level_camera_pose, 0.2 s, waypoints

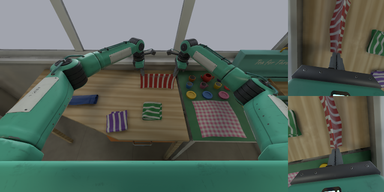R 212 539 608, -17 99 1, 5 -1 100, 2. L -7 540 615, 17 98 -1, -5 0 -100, 3. Base. Head 0 52. Camera 1395, 0 79 61, 100 0 0
R553635402483599501505499600002 L498635404517598499495500400003 B500500500 E500500

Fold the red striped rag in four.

R553629401483599501505500600001 L498629403517598499495500400004
